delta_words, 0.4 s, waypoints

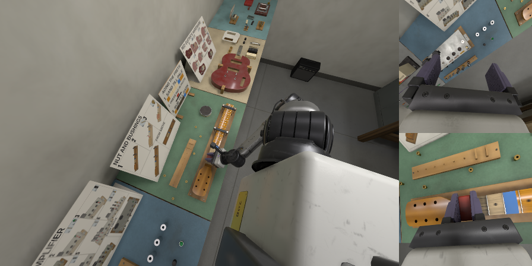R 57 798 207, -70 69 20, 36 10 93, 21. L -261 355 -361, -18 95 25, 93 8 36, 94. Base. Head -69 66. Camera 889, 0 91 41, 100 0 0

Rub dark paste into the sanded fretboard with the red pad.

R down 3 near 1 tipaway 9 tipright 4 close 21 L near 1 B500500500 E500500
